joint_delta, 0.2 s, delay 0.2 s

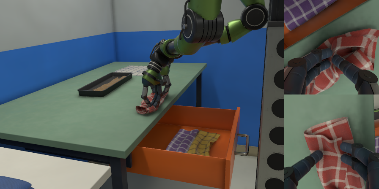R joints -7 -20 96 -21 -31 -152, 406 -206 831, 12 -2 -99, -98 12 -13, 30, tips 0 -24 146, 12 23 147, -12 23 146. L joints -51 4 74 -39 -89 -66, 376 -34 826, 6 -4 -100, 55 83 0, 0, tips 0 9 147, 12 -7 148, -12 -9 147. Torso joints 789. Base. Camera -48 1023 1204, 39 -88 -28, -92 -39 -5

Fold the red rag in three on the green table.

R489508477450530554501t500500500i500501500m500500500 L508491501498511499500t500477487i500517492m500518492 B500500500
